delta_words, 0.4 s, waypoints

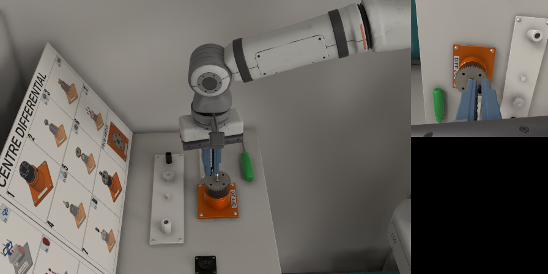R -1 677 694, 0 100 0, -98 0 -20, 5. Base. Camera 794, -1 65 76, 100 2 0

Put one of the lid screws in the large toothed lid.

R down 18 near 5 ccw 3 close 5
